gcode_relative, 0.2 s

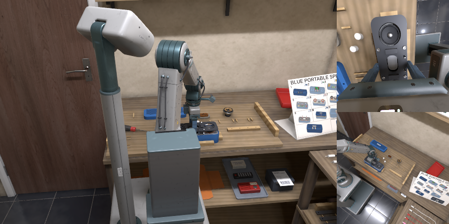R 388 -153 99, 0 0 -100, -100 2 0, 78. Base. Camera -734 58 820, 87 -7 -49, -10 -99 -2

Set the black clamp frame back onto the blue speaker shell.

G91 G1 X-0.3 Y0.4 Z-2.1 A0.0 B0.0 C0.0 S67.8
